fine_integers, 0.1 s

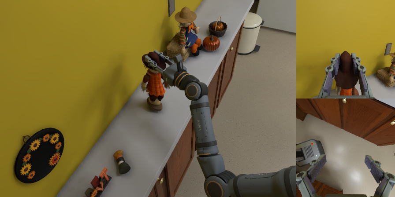R 635 -230 89, 18 39 -91, 93 -37 2, 106. L 684 485 330, 91 41 7, 42 -91 -1, 33. Camera -58 639 999, 63 -9 -77, -27 -96 -10
63534,-22977,8940,-23672,-16129,-5460,10595,68424,48547,32993,-19106,-4048,-20384,3251

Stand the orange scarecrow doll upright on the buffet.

63507,-22975,8961,-23667,-16128,-5483,10597,68676,48568,32451,-19594,-4130,-19979,2361
